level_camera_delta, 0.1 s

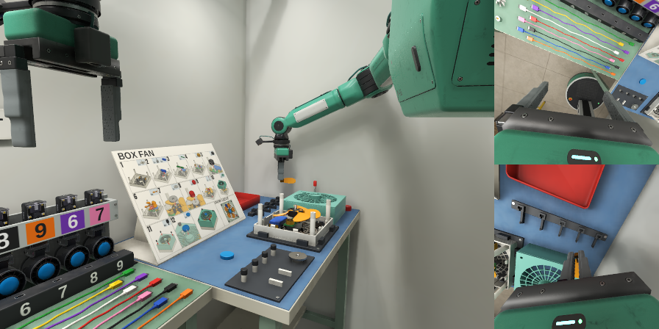R 140 212 1230, 0 100 0, -1 0 100, 8. L -203 13 359, 0 100 0, 30 0 96, 110. Base. Camera 336, 0 13 99, 100 -1 0

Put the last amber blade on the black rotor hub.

R500490446500453500492 L500500500500500500500 B500500500
